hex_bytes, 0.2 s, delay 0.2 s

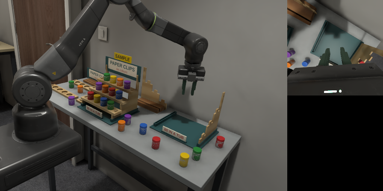R 233 356 944, 5 98 17, 100 -3 -9, 30. Base. Camera 1358, 3 38 92, 100 -9 0

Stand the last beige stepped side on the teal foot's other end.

97A6DF85482E803642BB2800800800
